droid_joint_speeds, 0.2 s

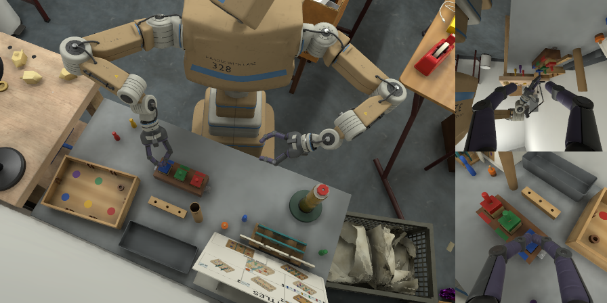R joints 118 57 -116 133 -54 -24 -130, 438 -262 908, 58 21 -79, 34 -94 0, 0, tips 0 -5 146, 0 7 147. L joints 84 52 -74 109 -47 28 -21, 394 99 981, -1 -86 -52, 100 -1 0, 48, tips 0 32 146, 0 -32 146. Torso joints 421. Base. Camera 845 -23 2100, -36 0 -93, -5 100 2

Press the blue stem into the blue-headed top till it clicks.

[0.00, 0.00, 0.00, 0.00, 0.00, 0.00, 0.00, 1.00, 0.000, -0.027, 0.008, 0.000, 0.030, 0.008, 0.00, 0.00, 0.00, 0.00, 0.00, 0.00, 0.00, 0.62, 0.000, 0.000, 0.000, 0.000, 0.000, 0.000, 0.000, 0.000, 0.000, 0.00]
